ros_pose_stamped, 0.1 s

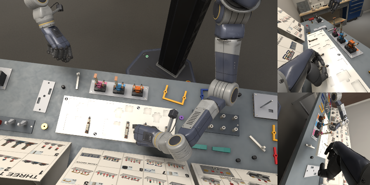R 506 -256 117, 58 9 -81, -11 99 2, 19, tips 16 23 107, 17 71 108, 6 44 74, -10 40 66, -21 39 60. L 501 181 39, -34 -19 -92, -49 87 0, 0, tips 18 -35 106, 19 -55 108, 7 -44 66, -10 -41 59, -21 -40 54. Base. Camera 705 274 1006, -30 -19 -93, -60 80 2
right_pose: {position: {x: 0.5055, y: -0.2557, z: 0.1168}, orientation: {x: -0.051, y: 0.951, z: 0.029, w: 0.305}}
right_gripper: {position: 0.0190}
right_thumb: {thumb_x: 0.0164, thumb_y: 0.0232, thumb_z: 0.1068}
right_index: {index_x: 0.0168, index_y: 0.0705, index_z: 0.1077}
right_middle: {middle_x: 0.0063, middle_y: 0.0439, middle_z: 0.0739}
right_ring: {ring_x: -0.0096, ring_y: 0.0401, ring_z: 0.0656}
right_little: {little_x: -0.0210, little_y: 0.0387, little_z: 0.0598}
left_pose: {position: {x: 0.5012, y: 0.1809, z: 0.0387}, orientation: {x: 0.248, y: -0.948, z: 0.049, w: 0.192}}
left_gripper: {position: 0.0000}
left_thumb: {thumb_x: 0.0178, thumb_y: -0.0353, thumb_z: 0.1060}
left_index: {index_x: 0.0188, index_y: -0.0547, index_z: 0.1076}
left_middle: {middle_x: 0.0066, middle_y: -0.0444, middle_z: 0.0661}
left_ring: {ring_x: -0.0096, ring_y: -0.0407, ring_z: 0.0594}
left_little: {little_x: -0.0213, little_y: -0.0402, little_z: 0.0536}
base: {forward: 0.0000, left: 0.0000, turn_left: 0.000}

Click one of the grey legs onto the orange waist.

right_pose: {position: {x: 0.5057, y: -0.2556, z: 0.1167}, orientation: {x: -0.051, y: 0.951, z: 0.030, w: 0.305}}
right_gripper: {position: 0.0194}
right_thumb: {thumb_x: 0.0160, thumb_y: 0.0236, thumb_z: 0.1071}
right_index: {index_x: 0.0166, index_y: 0.0706, index_z: 0.1076}
right_middle: {middle_x: 0.0063, middle_y: 0.0439, middle_z: 0.0732}
right_ring: {ring_x: -0.0097, ring_y: 0.0408, ring_z: 0.0648}
right_little: {little_x: -0.0207, little_y: 0.0388, little_z: 0.0599}
left_pose: {position: {x: 0.5009, y: 0.1804, z: 0.0471}, orientation: {x: 0.248, y: -0.948, z: 0.049, w: 0.193}}
left_gripper: {position: 0.0004}
left_thumb: {thumb_x: 0.0179, thumb_y: -0.0375, thumb_z: 0.1049}
left_index: {index_x: 0.0192, index_y: -0.0527, index_z: 0.1065}
left_middle: {middle_x: 0.0066, middle_y: -0.0444, middle_z: 0.0660}
left_ring: {ring_x: -0.0098, ring_y: -0.0410, ring_z: 0.0593}
left_little: {little_x: -0.0209, little_y: -0.0401, little_z: 0.0534}
